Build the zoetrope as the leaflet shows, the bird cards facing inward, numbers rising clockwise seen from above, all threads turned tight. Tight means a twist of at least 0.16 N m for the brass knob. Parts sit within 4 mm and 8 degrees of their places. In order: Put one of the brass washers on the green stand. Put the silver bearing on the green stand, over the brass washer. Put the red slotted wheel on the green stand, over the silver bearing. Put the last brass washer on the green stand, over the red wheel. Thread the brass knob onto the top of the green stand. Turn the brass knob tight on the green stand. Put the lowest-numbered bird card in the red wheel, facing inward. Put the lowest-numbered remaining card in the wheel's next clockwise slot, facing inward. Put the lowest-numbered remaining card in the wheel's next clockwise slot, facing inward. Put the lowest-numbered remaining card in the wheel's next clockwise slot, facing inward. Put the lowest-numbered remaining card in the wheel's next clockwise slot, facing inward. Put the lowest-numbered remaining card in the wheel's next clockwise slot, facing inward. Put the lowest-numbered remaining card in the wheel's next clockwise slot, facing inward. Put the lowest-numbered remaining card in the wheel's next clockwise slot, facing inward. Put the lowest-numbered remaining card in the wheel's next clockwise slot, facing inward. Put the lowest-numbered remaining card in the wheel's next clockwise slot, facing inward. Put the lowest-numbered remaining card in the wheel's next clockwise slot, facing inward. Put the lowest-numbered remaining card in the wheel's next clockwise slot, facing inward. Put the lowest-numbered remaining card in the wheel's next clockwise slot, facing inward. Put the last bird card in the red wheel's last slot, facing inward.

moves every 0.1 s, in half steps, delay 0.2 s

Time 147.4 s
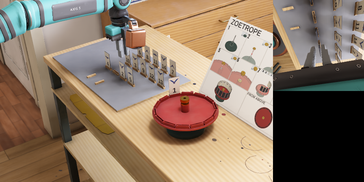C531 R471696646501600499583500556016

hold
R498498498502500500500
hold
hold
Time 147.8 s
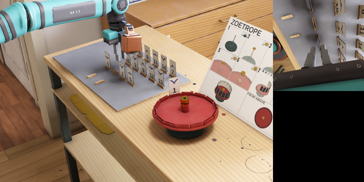C531 R469701649500600499585500553016

hold
hold
R499498496
R501498496
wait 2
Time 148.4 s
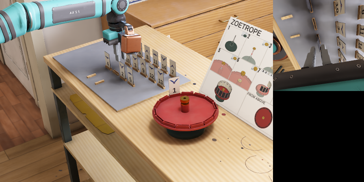C531 R469701649500600500585500553016

hold
R499512496
R499526496
R500540498500498500500
R500542498
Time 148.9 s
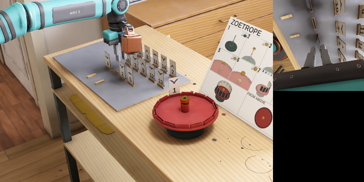C531 R469702649500600500585500553016

R498538498
R498528498
R498516498
R500506498
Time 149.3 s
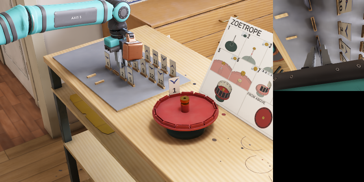C531 R469710649500600500584500554016

hold
hold
hold
R500496498500500500484
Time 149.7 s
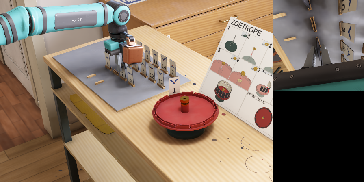C531 R469712649500600500584500554016

hold
hold
hold
R498486498
R498462498
